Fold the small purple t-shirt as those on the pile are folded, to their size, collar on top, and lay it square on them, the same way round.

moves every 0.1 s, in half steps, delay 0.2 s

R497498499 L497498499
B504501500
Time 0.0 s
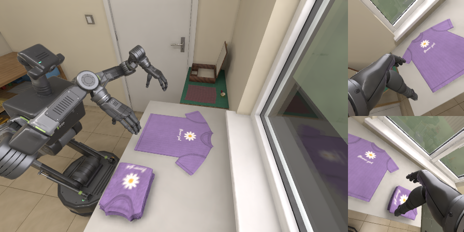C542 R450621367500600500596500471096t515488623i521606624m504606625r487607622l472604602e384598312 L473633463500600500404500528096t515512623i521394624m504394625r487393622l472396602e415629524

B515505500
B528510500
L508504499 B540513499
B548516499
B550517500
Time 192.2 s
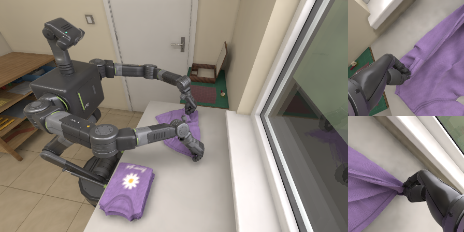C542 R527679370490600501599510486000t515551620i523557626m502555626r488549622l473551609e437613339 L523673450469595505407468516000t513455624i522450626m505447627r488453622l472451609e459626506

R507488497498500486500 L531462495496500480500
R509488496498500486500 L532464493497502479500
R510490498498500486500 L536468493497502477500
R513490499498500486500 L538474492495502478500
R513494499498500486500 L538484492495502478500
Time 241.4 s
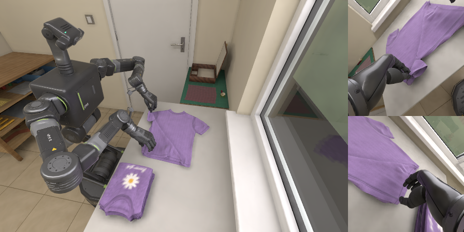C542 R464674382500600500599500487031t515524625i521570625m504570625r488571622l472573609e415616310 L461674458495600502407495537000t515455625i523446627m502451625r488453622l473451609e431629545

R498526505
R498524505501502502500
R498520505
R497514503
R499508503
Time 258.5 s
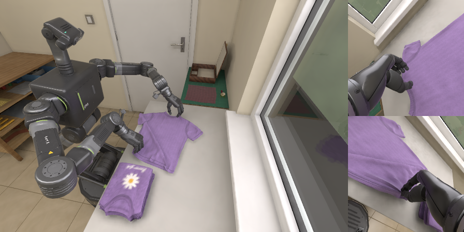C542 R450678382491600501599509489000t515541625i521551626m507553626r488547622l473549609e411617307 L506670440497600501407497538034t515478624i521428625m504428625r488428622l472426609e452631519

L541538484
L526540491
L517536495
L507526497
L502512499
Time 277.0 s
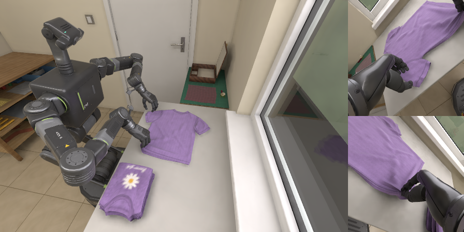C542 R458679391495600500599505485000t515541625i521551626m507553626r488547622l473549609e422619317 L458678463495600502407495537033t515477625i521429626m504429625r488428622l472427609e426626550

L498512501
hold
L497500499
hold
hold
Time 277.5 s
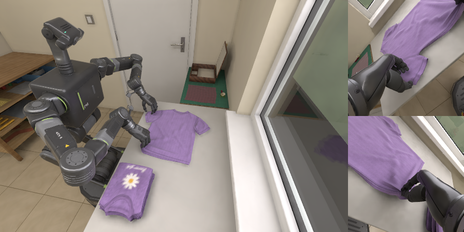C542 R458679391495600500599505485000t515541625i521551626m507553626r488547622l473549609e422619317 L457682463495600502407495537033t515477625i521429626m504429625r488428622l472427609e426627550

L499500498
L499506498
L499514498
L500518500502500499500
L498518501
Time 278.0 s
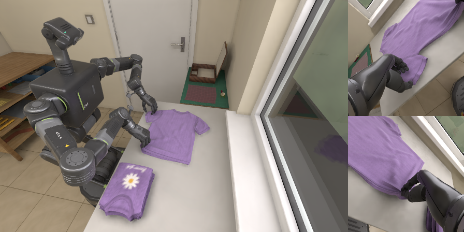C542 R458679391495600500599505485000t515541625i521551626m507553626r488547622l473549609e422619317 L457684463495600502407495537033t515477625i521429626m504429625r488428622l472427609e426628550

L497512499
hold
Li501498500
L498504501
Lm500499500
hold
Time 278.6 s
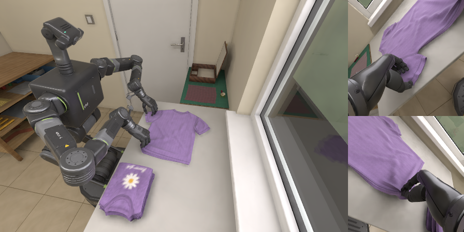C542 R458679391495600500599505485000t515541625i521551626m507553626r488547622l473549609e422619317 L457685463496600502407496537032t515477625i521430625m504430625r488428622l472427609e426629549

Lm500498501
Li500497501
hold
Lm500498501
Lt500496500i500502501m500502501r500503500l500504500
Lt500494500i500504500m500505500r500505500l500505500
Li500505500m500505500r500505500l500505500
L496502502t500495500i500506500m500506500r500505500l500505500
Lt500495500i500505500m500505500r500505500l500505500
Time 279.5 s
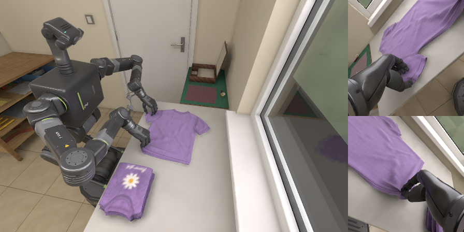C542 R458679391495600500599505485000t515541625i521551626m507553626r488547622l473549609e422619317 L458685463496600502407496537024t515472625i521433625m504434625r488433622l472431609e426629549

L496504502i500505500m500505500r500505500l500505500
Lt500495500i500506500m500505500r500505500l500505500
Lt500495500i500505500m500505500r500505500l500505500
L496502500t500495500i500505500m500505500r500505500l500505500
Lt500495500i500505500m500505500r500505500l501505500
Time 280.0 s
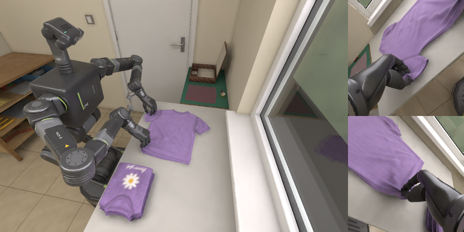C542 R458679391495600500599505485000t515541625i521551626m507553626r488547622l473549609e422619317 L457685463496600502407495537009t515466625i521442626m504441625r488440622l472439609e426629549

Lt500495500i500505500m500505500r500505500l501505500
L498504501t500494500i500506500m500505500r500505500l500505500
Lt500493500i500506499m500505500r500505500l500505500
L496504502t500491499i500507498m500506499r500506500l500505500
Lt500494498i500504499m500502499r500505500l500504500
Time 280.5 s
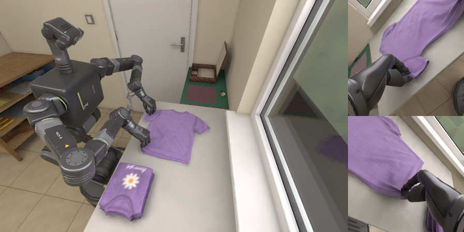C542 R458679391495600500599505485000t515541625i521551626m507553626r488547622l473549609e422619317 L457685463496600502407495537000t515463626i521448626m504448626r488448622l472447609e426629549

L496502502t502476490i499513495m501506497
Lt504460479i497522490m501510494
Lt507451470i496528486m501513493
L497504499
hold
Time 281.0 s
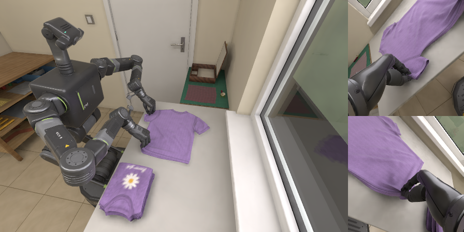C542 R458679391495600500599505485000t515541625i521551626m507553626r488547622l473549609e422619317 L457685463495600502407495537000t515461626i522449626m504449625r488453622l472451609e426629549

Lt507452471m501514493
L498502501
hold
hold
hold
L498504501m500514492
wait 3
L498502501
hold
hold
R497498499 L497498499
R496498500501500502500 L496494500502500504500
R495498498 L496488502502500505500
R493498499502498504500 L496484502502500505500
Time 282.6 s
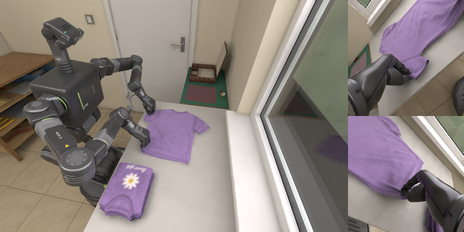C542 R458679391495600500599505485000t515541625i521551626m507553626r488547622l473549609e422619317 L457685463495600502407495537000t515460625i522449626m505449626r488453622l472451609e426629549

R489498500502498504500 L494482501501498508500
R485498500502498504500 L490482502502498510500
R483498501502498505500 L488482503505500511500
R483500501501498506500 L486486504505500511500
R480500500501498506500 L485488505506500513500
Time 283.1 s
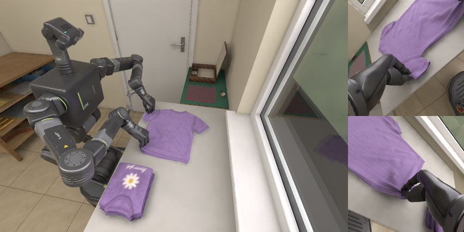C542 R455679391491600502599509486000t515541625i521551626m507553626r488547622l473549609e421619316 L455682463487599505408487536000t515460625i522449626m505449626r488453622l472451609e427627549

R477498502501498506500 L481490506506498513500
R477498503 L480492504506498513500
R479498503500500504500 L480494504505498511500
R483500501 L486496504504500509500
R487498501501500502500 L490498502502500505500
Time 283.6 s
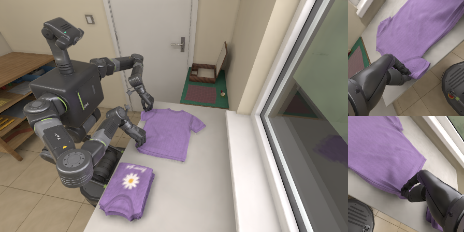C542 R450679392486599502598514488000t515541624i521551626m507553626r488547622l473549609e421619316 L451679465476597509410474535000t515460625i522449626m505449626r488453622l472451609e429626548

L494498501
hold
hold
hold
hold
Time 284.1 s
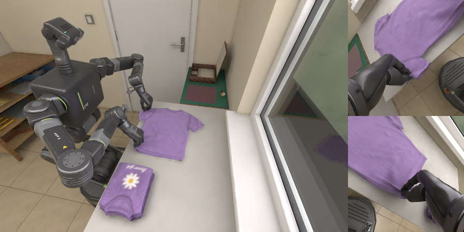C542 R448679392485599502598515488000t515541624i521551626m507553626r488547622l473549609e421619316 L449679466473596510411471534000t515460625i522449626m505449626r488453622l472451609e429625548

R499496498 L502490499499500498500
R501496497499500498500 L505482498498498496500
R503494497498500496500 L511472495499498492500
R504492498499500494500 L517466495497498488500
R505490498499502492500 L525462493496496486500
R507492495499502492500 L529462492494496487500
R509492496499502492500 L533464490494496485500
